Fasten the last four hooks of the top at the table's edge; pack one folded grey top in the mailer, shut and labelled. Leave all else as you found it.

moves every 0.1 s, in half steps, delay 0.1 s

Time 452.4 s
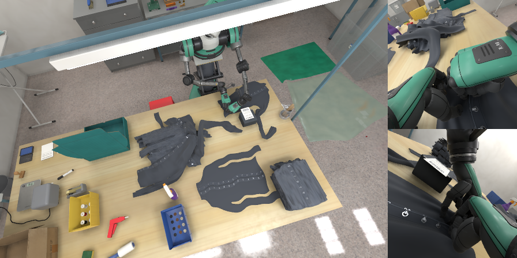C564 R552862474509593466523464409000t521544580i518546624m507543574r490540567l478539560e463838545 L555860470484596524584501554027t515483624i515424625m506456574r490460566l479461560e587812551

R497512511505500503500i501493497
Ri500494498
Ri500495498 Lt496501500
hold
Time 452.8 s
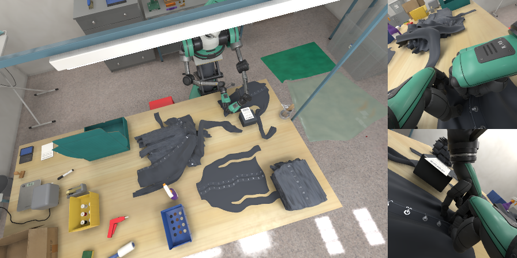C564 R551862476508594467523466409000t521544580i517547624m507543574r490540567l478539560e463838545 L555860470484596524584501554027t516483624i515424625m506456574r490460566l479461560e587812551

hold
R498500500i500495498 Li500498500
R498488499500500500500 Li499498500
R494478501493500498500 Lt495501500
R491472504489498497500i499499500
R482478509487494497500i499504501
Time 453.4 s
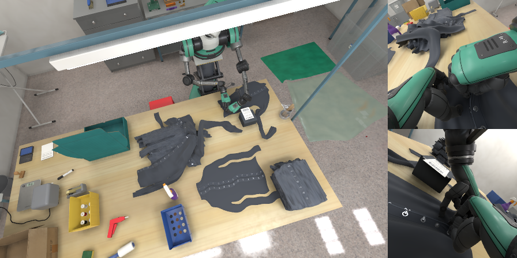C564 R551859476509594466523465409000t521543580i518544623m507543574r490540567l478539560e462838545 L555860469484596524584501554028t516483624i515423625m506456574r490460566l479461560e587812551

R474486511487492497500
R470492511487492497500i499504501
R472492511489492497500i500499500e450498508 Li500499501
R483494506493494498500e466496502
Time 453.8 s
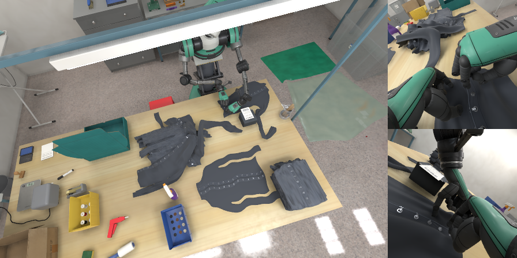C564 R546856477512590458526456414000t521544580i517547624m507543574r490540567l478539560e455839547 L554860470484596524584501554028t515483624i514423625m506456574r490460566l479461560e587812551

Ri500499500 Li501500500
Ri500502501
R502502500500500500500i500502501 Lt495500500
Li500501500
hold
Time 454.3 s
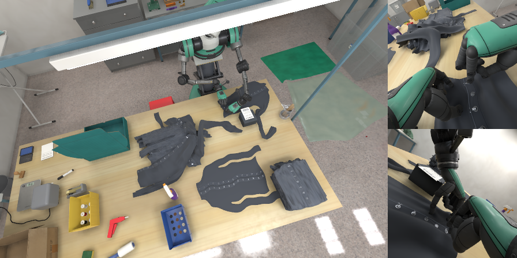C564 R544855478515588455528453416000t521544580i518548625m507543574r490540567l478539560e450839547 L555860469483596524584501554028t515483624i515422625m506456574r490460566l479461560e587812551

R501502504
R506502515498500499500 Li500501500
R511504526496500499500
R512504532496500499500
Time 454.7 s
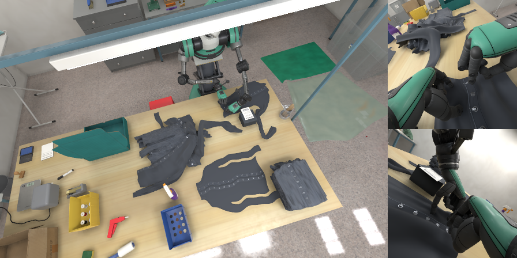C564 R545855480515588454528452417000t521544580i518548625m507543574r490540567l478539560e450839548 L554860469484596524584501554028t515483624i515423626m506456574r490460566l479461560e587812551

R511506530498500499500 Li500502500
R511514526498500499500
R509520518
R504522509
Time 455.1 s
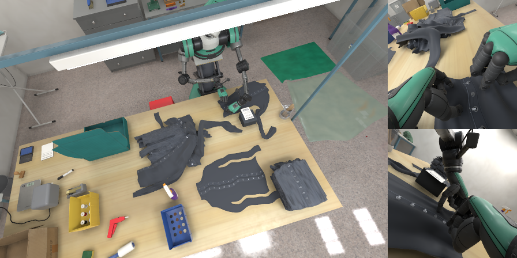C564 R547857486516586452527449418000t521544580i517548625m507543574r490540567l478539560e451841551 L554860469484596524584501554028t515483625i515424626m506456574r490460566l479461560e587812551

R502520500
R500518498
R501518498
R500518498
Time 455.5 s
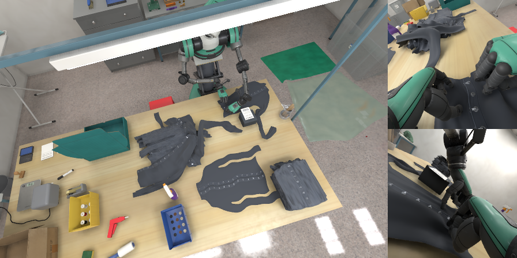C564 R547860487516586452527449418000t521544580i517548625m507543574r490540567l478539560e451842553 L554860469484596524584501554027t515483625i515424626m506456574r490460566l479461560e587812551

R500516498 Li499500500
hold
hold
Li500500499
hold
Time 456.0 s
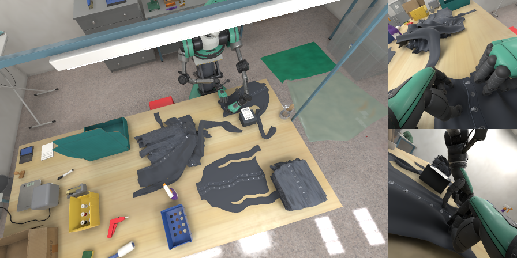C564 R548862487516586452527449418000t521544580i517549625m507543574r490540567l478539560e451842554 L554860470484596524584501554027t515483624i515424625m506456574r490460566l479461560e587812551

Ri499499500
R501510494
R502508489
R503510487 Li500500501
R503510487
Re502496491 Lt496500499
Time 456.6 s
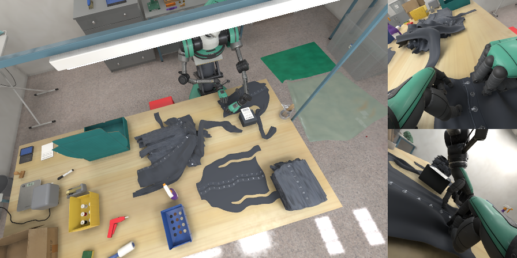C564 R548861486516586452527449418000t521544580i518546624m507543574r490540567l478539560e452842553 L554860470484596524584501554028t515483624i515423625m506456574r490460566l479461560e587812551

hold
hold
Ri499503501 Li501500500
hold
R501508496i499504501 Lt496500500
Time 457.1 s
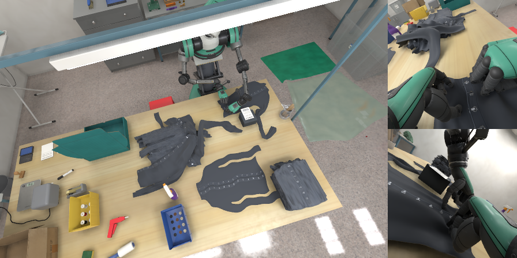C564 R548862485516586452527449418000t521544580i518546624m507543574r490540567l478539560e452842552 L555860470484596524584501554028t515483624i515424626m506456574r490460566l479461560e587812551

R502508491
R502508489 Lt496500501
R502508489
R502508491
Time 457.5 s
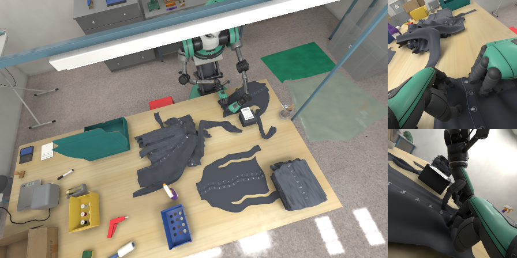C564 R548862484516586452527449418000t521544580i518546624m507543574r490540567l478539560e452842552 L555860470484596524584501554028t515483624i516424626m506456574r490460566l479461560e587812551

Li499500499
R501508494i499505502
hold
Ri499505502 Li500500501
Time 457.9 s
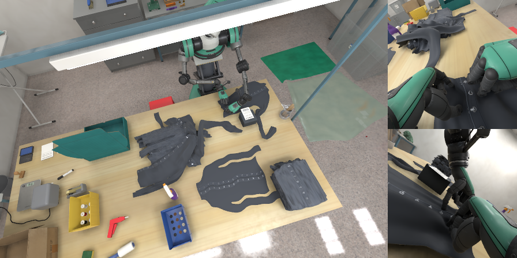C564 R549862484516586452527449418000t521544580i518546624m507543574r490540567l478539560e452842551 L555860470484596524584501554027t515483625i515424625m506456574r490460566l479461560e587812551

Ri499504501 Li500500501
hold
Ri499502500 Lt497501500
R500506498
R499502504i499502500 Lt497501499
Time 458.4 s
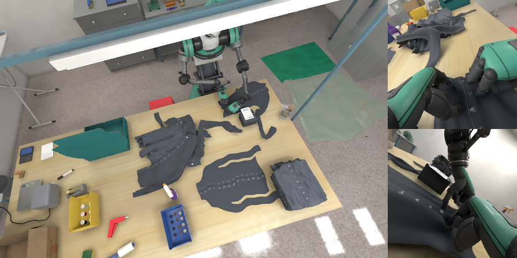C564 R549862483516586452527449418000t521544580i517549625m507543574r490540567l478539560e452841551 L555860470484596524584501554027t515482625i515423626m506456574r490460566l479461560e587812551

R498496509i499503501
R498488507i499501500
R499480504
R503476505i500499500
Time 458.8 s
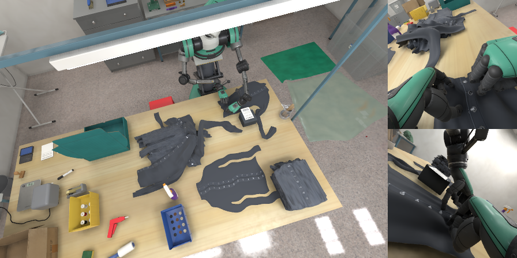C564 R548860485516586452527449418000t521544580i517550625m507543574r490540567l478539560e452842552 L555860469484596524584501554028t515483624i515424626m506456574r490460566l479461560e587812551

R506476509498500499500i500498499
R509480512496500499500
R510484514495500497500i500499500 Li500500499
R507490511i500498500 L502502500
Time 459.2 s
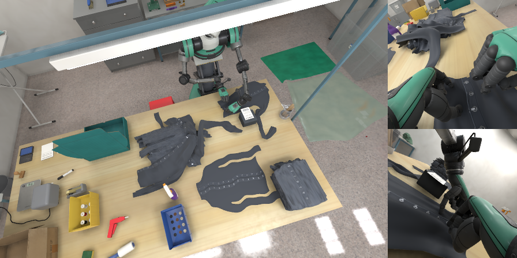C564 R549855487516585450527448419000t521544580i517548624m507543574r490540567l478539560e453842552 L555860469483596524584501554028t515483624i515424626m506456574r490460566l479461560e587812551

R503498503 L502496501t498498501i500504500
Ri500499500 L502490501t499496501
L501486504503500503500t501496500
L498488507508500506500t501495500i500505500
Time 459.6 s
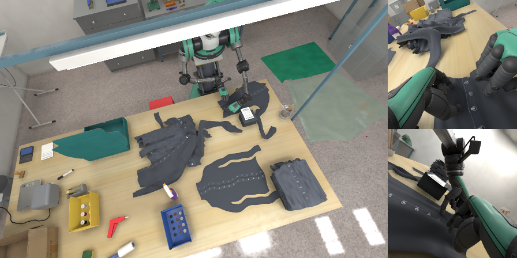C564 R550855487517585450527447420000t521544580i517547624m507543574r490540567l478539560e453842552 L555859470483596524584501554024t514481625i515427625m506456574r490460566l479461560e588812551

Ri500501500 L496494509510502508500t501495500i500505500
Li500505500
L499500502502500501500t500496500i500505500
Lt500495500i500505500
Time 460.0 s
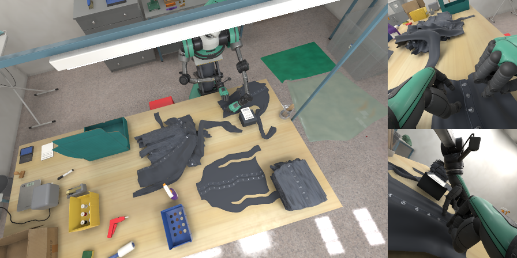C564 R550855487517585450527447420000t521544580i518546624m507543574r490540567l478539560e453842552 L554858471480594529584501554016t515475625i515432625m506456574r490460566l479461560e587811550

Ri500502501 Lt500495500i500505500
Lt500495500i500505500
Lt500495500i500505500
Lt500495500i501506500
